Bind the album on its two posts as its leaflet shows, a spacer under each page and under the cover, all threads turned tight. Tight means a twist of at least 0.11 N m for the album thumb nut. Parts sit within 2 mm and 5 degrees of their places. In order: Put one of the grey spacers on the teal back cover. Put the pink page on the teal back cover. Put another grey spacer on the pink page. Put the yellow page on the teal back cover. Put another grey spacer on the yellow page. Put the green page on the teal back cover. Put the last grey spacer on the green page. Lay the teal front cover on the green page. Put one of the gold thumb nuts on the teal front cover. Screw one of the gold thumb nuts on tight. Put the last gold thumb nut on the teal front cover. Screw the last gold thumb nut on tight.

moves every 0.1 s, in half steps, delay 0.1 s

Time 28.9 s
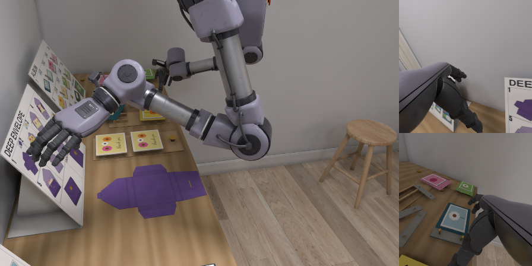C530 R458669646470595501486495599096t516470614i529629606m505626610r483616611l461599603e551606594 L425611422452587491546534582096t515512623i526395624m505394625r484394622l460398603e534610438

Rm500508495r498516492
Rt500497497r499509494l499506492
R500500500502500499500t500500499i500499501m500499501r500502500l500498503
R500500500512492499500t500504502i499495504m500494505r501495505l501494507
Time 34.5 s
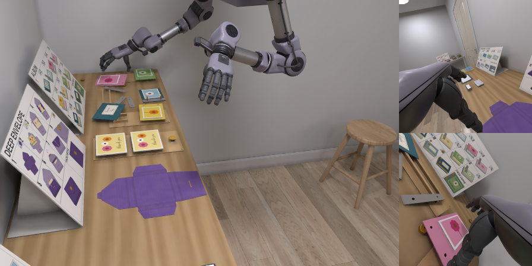C530 R398669696466594511422479441096t516479618i527615619m505616620r483616616l458611597e504596724 L506611497467587464488534593096t515512623i526395624m505394625r484394622l460398603e585610574

R495504496520450486500
R493504497521444481500
R493504497522438475500
R493504497521436471500
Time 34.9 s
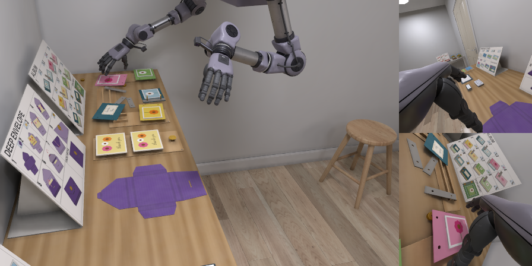C530 R397670695473595513449497414096t516479618i527615619m505616620r483616616l458611597e492591729 L506611497467587464488534593096t515512623i526395624m505394625r484394622l460398603e585610574

R492508496517436466500
R490510497516438460500
R492512496511452463500
R496514498506468474500
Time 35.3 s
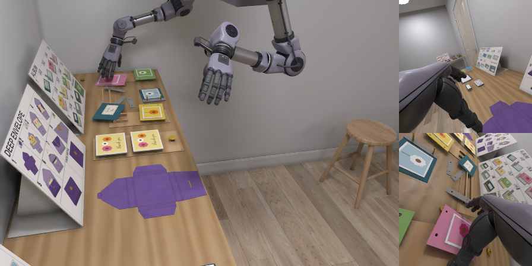C530 R396672694490598515490514402096t516479618i527615619m505616620r483616616l458611597e476594719 L506611497467587464488534593096t515512623i526395624m505394625r484394622l460398603e585610574

R500512500504484485500
R500506500
hold
hold
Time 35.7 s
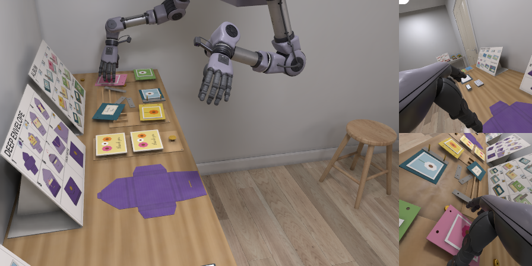C530 R396674694495599516498516401096t516479618i527615619m505616620r483616616l458611597e472596715 L506611497467587464488534593096t515512623i526395624m505394625r484394622l460398603e585610574

hold
R487504524501500494500
R475506547502500489500
R471508552501500487500
R477514541500500490500
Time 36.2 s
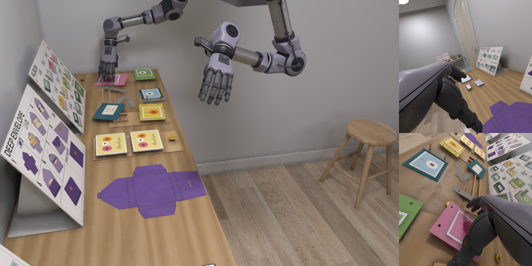C530 R393674700499599517499517401096t516479618i527615619m505616620r483616616l458611597e463594710 L506611497467587464488534593096t515512623i526395624m505394625r484394622l460398603e585610574

R489518523500500493500
R497516507
R500514500
R500512500
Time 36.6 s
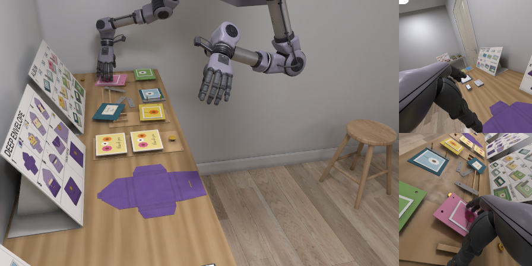C530 R391678704504599516500516401096t516479618i527615619m505616620r483616616l458611597e457593705 L506611497467587464488534593096t515512623i526395624m505394625r484394622l460398603e585610574

R501506502
R507504503
R512504504504500499500m500498501
R516502506506500498500
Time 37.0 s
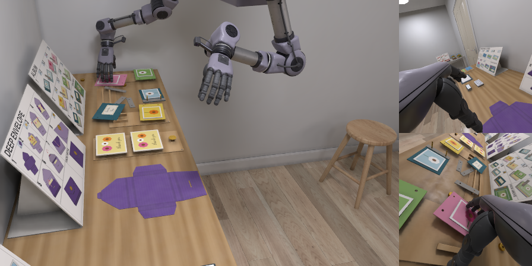C530 R391678704503599516500516401096t516479618i527615619m505617619r483616616l458611597e458593706 L506611497467587464488534593096t515512623i526395624m505394625r484394622l460398603e585610574

R521502509
R523500511505500497500
R521500509505500497500m500496502
R519500506505500497500
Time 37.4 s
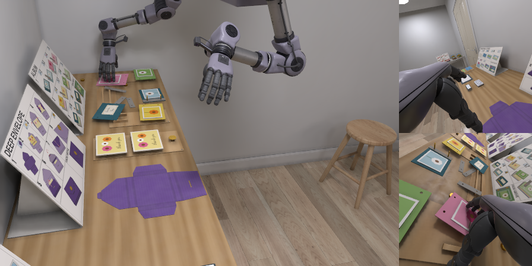C530 R394677706505598518500518402096t516479618i527615619m505617619r483616616l458611597e462593709 L506611497467587464488534593096t515512623i526395624m505394625r484394622l460398603e585610574

R516502506m500496502
R512502506504498499500
R509496506m500496501
R507490503503500498500
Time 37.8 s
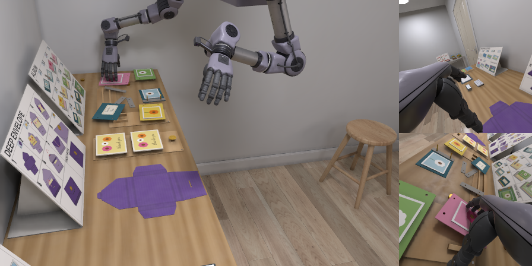C530 R396677706505598519500519402096t516479618i527615619m505617620r483616616l458611597e464593712 L506611497467587464488534593096t515512623i526395624m505394625r484394622l460398603e585610574

R502484496499500498500m500497501
R498480487493500500500m500501500
R499488474486502500500m500502499
R499500461478504501500m500502499
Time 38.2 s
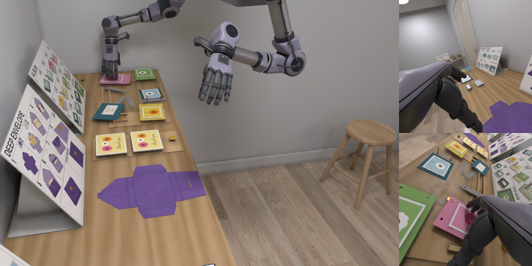C530 R397674705505598517500517401096t516479618i527615619m505613621r483616616l458611597e465592714 L506611497467587464488534593096t515512623i526395624m505394625r484394622l460398603e585610574

R497506458477504502500
R499506467481502501500m500501500
R500504483490500500500
hold
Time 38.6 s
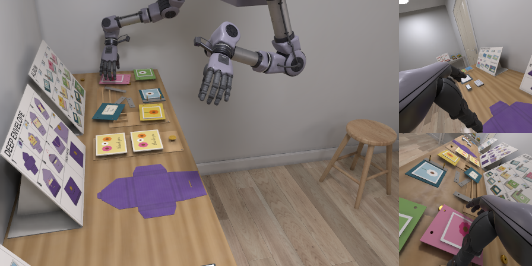C530 R397675697505600503498503400096t516479618i527615619m505615620r483616616l458611597e464593712 L506611497467587464488534593096t515512623i526395624m505394625r484394622l460398603e585610574

hold
hold
hold
R497506500503492500500
R496514498506484501500
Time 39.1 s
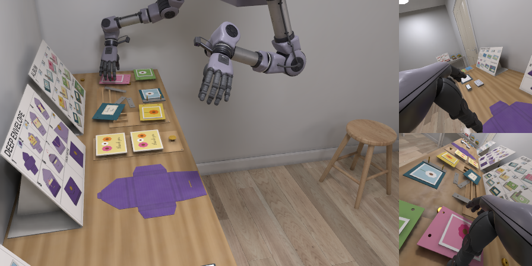C530 R397675697505600503500503400096t516479618i527615619m505615620r483616616l458611597e463593711 L506611497467587464488534593096t515512623i526395624m505394625r484394622l460398603e585610574

R495518496504484502500
R499520498503490500500
R500520503
R500520500
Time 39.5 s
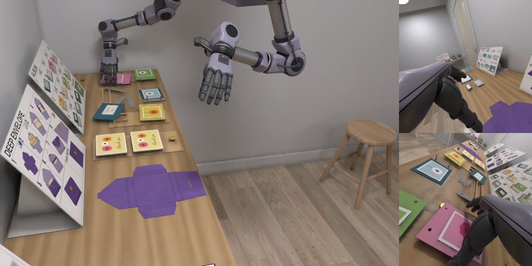C530 R396679697504600505508505400096t516479618i527615619m505615620r483616616l458611597e459594705 L506611497467587464488534593096t515512623i526395624m505394625r484394622l460398603e585610574

R499516498
R502514499
hold
hold
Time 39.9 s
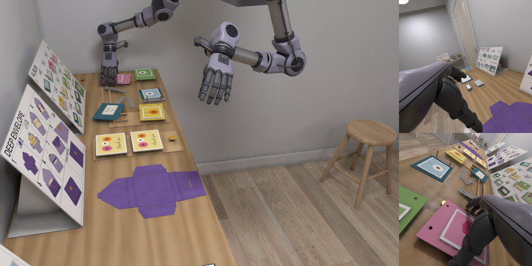C530 R396682696504600505508505400096t516479618i527615619m505616620r483616616l458611597e458594703 L506611497467587464488534593096t515512623i526395624m505394625r484394622l460398603e585610574

hold
Rt500502501i500498501m500499501r500499501
Rt500505502i500496501r500496502
Rt500507503i500496501
R500502500t500505502i500496501m500496501r500496501
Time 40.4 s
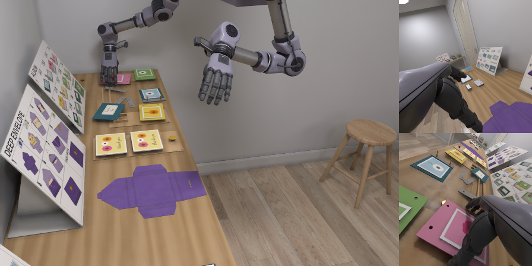C530 R396682697504600505508505400096t516482619i527611620m505616621r483612618l458611597e458594703 L506611497467587464488534593096t515512623i526395624m505394625r484394622l460398603e585610574

Rt500504502i500496501r500496501
Ri500496501m500497501r500496501
Ri500496501r500496501
Ri500497501r500496501
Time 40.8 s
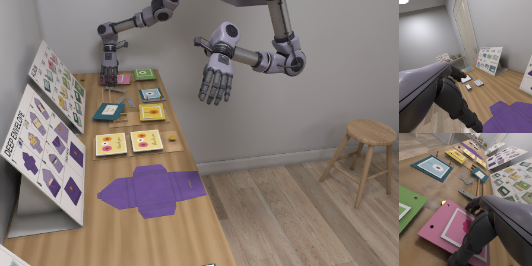C530 R396682696504600505508505400096t516486621i526606621m505615621r484608619l458611597e457594703 L506611497467587464488534593096t515512623i526395624m505394625r484394622l460398603e585610574

Rt500502501i500497501r500496501
Rr500496501
Rt501503501i500497501r500496501
Rt501504502r500496501
Rt501506502
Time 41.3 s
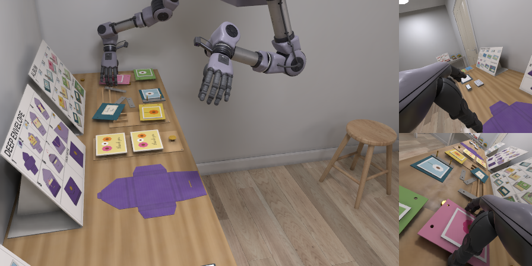C530 R396682696504600505508505400096t516486622i526604622m505615621r484603620l458611597e457594703 L506611497467587464488534593096t515512623i526395624m505394625r484394622l460398603e585610574

R500500500t500507503
R500496500500500500500
R500494500
R500494500t500502501
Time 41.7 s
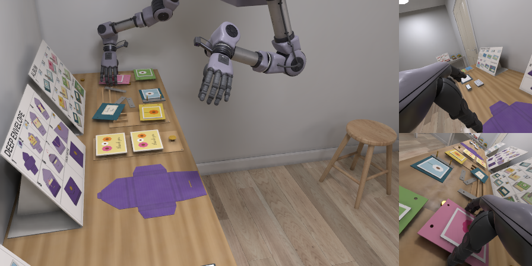C530 R396681696504600505508505400096t517487623i526604622m505613622r484603620l458611597e458594704 L506611497467587464488534593096t515512623i526395624m505394625r484394622l460398603e585610574

hold
hold
hold
Rt499500500i500497501m500496501r500496501
hold
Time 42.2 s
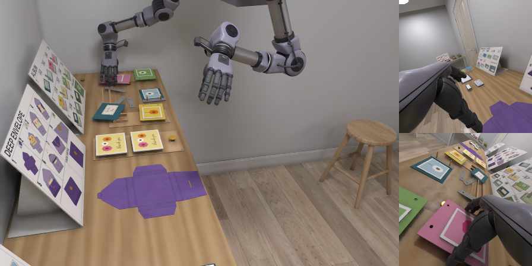C530 R396681696504600505508505400096t516485622i526603623m505612622r484602621l458611597e458594704 L506611497467587464488534593096t515512623i526395624m505394625r484394622l460398603e585610574

Rm500496501
Rt500502501i500499500m500496501r500498500
Rm500496501r500499500
Rm500496501
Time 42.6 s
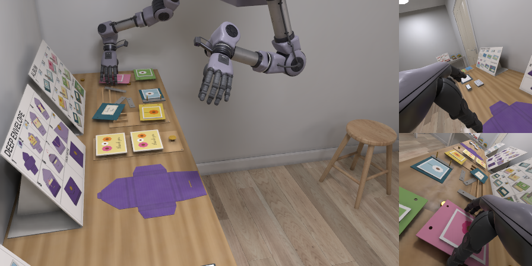C530 R396681696504600505508505400096t516483621i526602623m505606623r484601621l458611597e458594704 L506611497467587464488534593096t515512623i526395624m505394625r484394622l460398603e585610574

Rm500496501
hold
hold
R502500503501512502500
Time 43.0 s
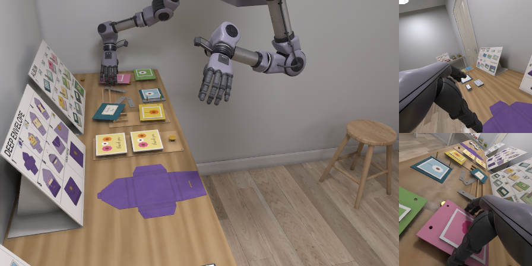C530 R396681696504600505508505400096t516483622i526602623m505603624r484601621l458611597e458594704 L506611497467587464488534593096t515512623i526395624m505394625r484394622l460398603e585610574

R505502504504524502500
R510504503504526502500
R507504500501522502500
R503502500501514502500
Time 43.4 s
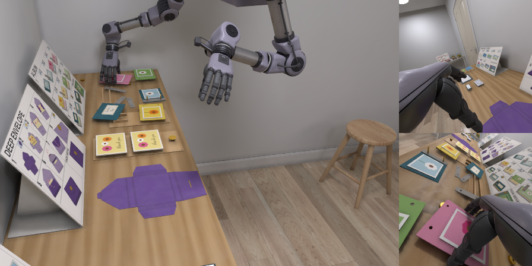C530 R397681697504600506492507401096t516483622i526602623m505603624r484601621l458611597e465595710 L506611497467587464488534593096t515512623i526395624m505394625r484394622l460398603e585610574

hold
hold
hold
Rt500501500m500498500r500499500
Rt499500500i500500501m500499500r500499500
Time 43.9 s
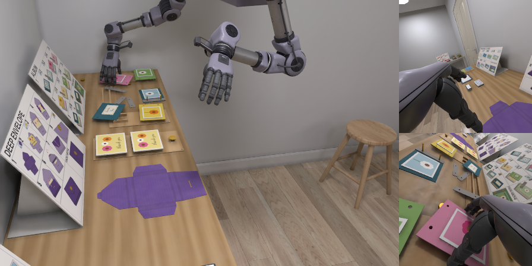C530 R397681697504600507489507401096t516483621i526602623m505602624r484601621l458611597e466596710 L506611497467587464488534593096t515512623i526395624m505394625r484394622l460398603e585610574

Rt500499500i500501500m500501500r500501500l500501499
Rm500502500
Rt500499499i500502499m500503500r500502500l500502499
Rr500502500l500502499
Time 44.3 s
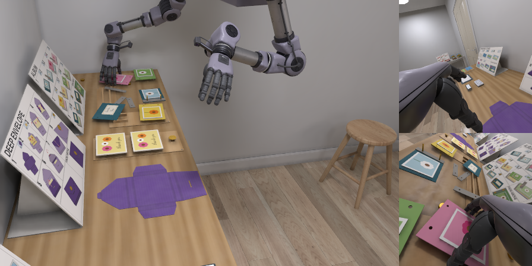C530 R397681697504600507489507401096t516482621i526603623m505603624r484602621l458611596e466596710 L506611497467587464488534593096t515512623i526395624m505394625r484394622l460398603e585610574

Rt500496497i500505500m500506499r499506500l499504496
Rt500497498i501505500m500506499r499507499l499504496
R498502501t500500499i501505499l499503497
R498504504497500500500t499503501i500502499l499502498
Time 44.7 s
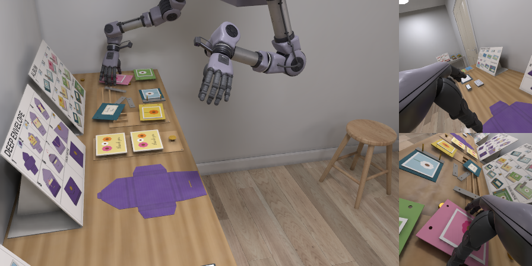C530 R397681697504600507489507401096t516478618i526609623m505610623r484609620l458614595e466596710 L506611497467587464488534593096t515512623i526395624m505394625r484394622l460398603e585610574

R498504504494500499500t499503501l500501499
R499504506494500499500t499502501i500499500l500499500
R500502503494500499500t500503501
R500502500
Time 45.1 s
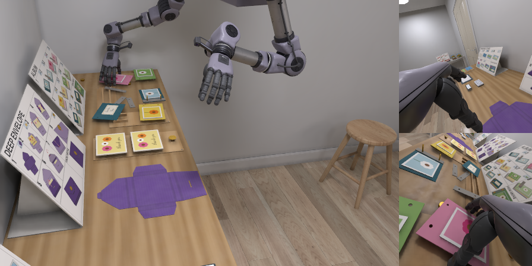C530 R397682698504600504489504401096t515482620i526609622m505610623r484610620l458612596e464595709 L506611497467587464488534593096t515512623i526395624m505394625r484394622l460398603e585610574

Rl500500499
Rl500499500
R500500500
Rt501507503i500496502m500496501r500496501
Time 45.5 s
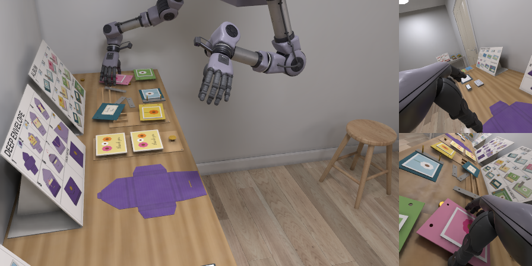C530 R397682698504600503489503401096t515484621i526609622m505610623r484610620l459608599e463595709 L506611497467587464488534593096t515512623i526395624m505394625r484394622l460398603e585610574

Rt500504502
Ri500496501m500496501r500496501
Rt500499500i500496502m500496501r500496501
Rt500498499i500496501m500496500r500496501
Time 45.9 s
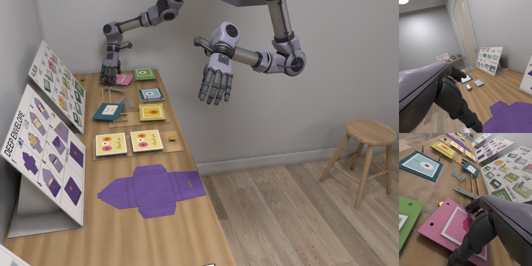C530 R397682698504600502489503401096t515487622i526606623m505607624r484606621l459607600e463595709 L506611497467587464488534593096t515512623i526395624m505394625r484394622l460398603e585610574

Rt500499500r500496501
Rt500502500m500498500r500496501
Rt500504501r500496501
Rr500496501
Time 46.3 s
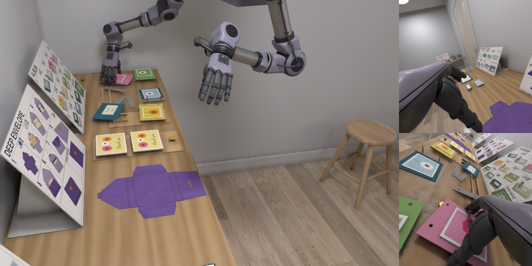C530 R397682698504600502489503401096t515485621i526604624m505604624r484603622l459607600e463595709 L506611497467587464488534593096t515512623i526395624m505394625r484394622l460398603e585610574

hold
hold
R500496500
R500490500t500509502l500501500
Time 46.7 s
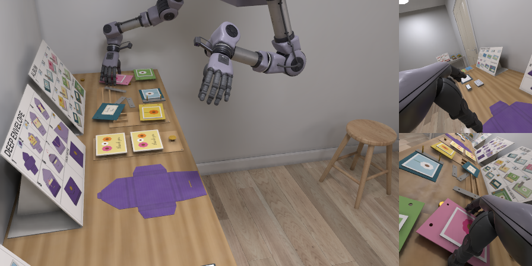C530 R397682698504600502489503401096t516486622i526604624m505604624r484602622l459607600e464595709 L506611497467587464488534593096t515512623i526395624m505394625r484394622l460398603e585610574

R500484500
R501478502t500510502m500499500
R504466499501504504500t500508502i500497501m500498500r500496501
R511454495503508510500t500506501i500496501
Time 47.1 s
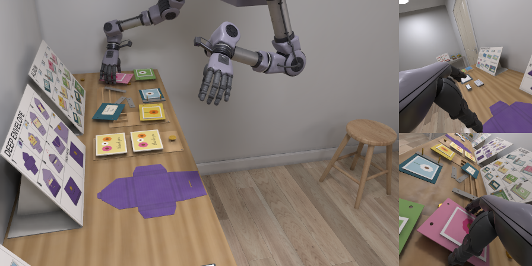C530 R397679698504600503489503401096t516489622i526606623m505605624r484604622l459608599e467593714 L506611497467587464488534593096t515512623i526395624m505394625r484394622l460398603e585610574

R528452488503516522500
R543454477503524532500
R557462467499532537500
R559470463495534538500
